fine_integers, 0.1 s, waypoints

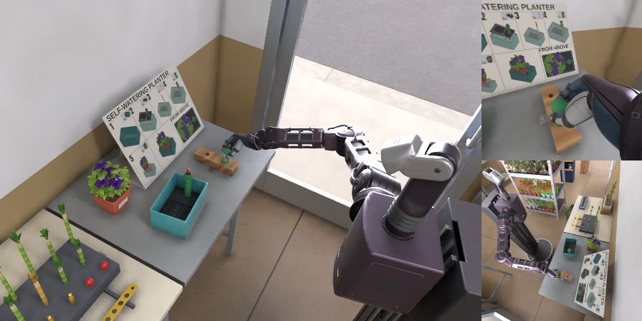R 522 -492 89, 53 40 -75, 60 -80 0, 22, tips 13 21 105, 18 55 105, 3 56 105, -10 50 103, -23 51 92. Base. Camera 315 554 1084, 10 -71 -69, -96 -24 11
52191,-49161,8919,-26074,-8594,-9875,2229,1270,2082,10476,1778,5494,10542,333,5648,10547,-1037,4976,10255,-2340,5063,9202,0,0,0

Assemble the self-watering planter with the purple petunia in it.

52184,-49121,9922,-26104,-8595,-9855,861,1275,2803,10308,1757,5143,10472,342,5338,10462,-1036,4947,10249,-2333,5058,9203,9,-18,-1
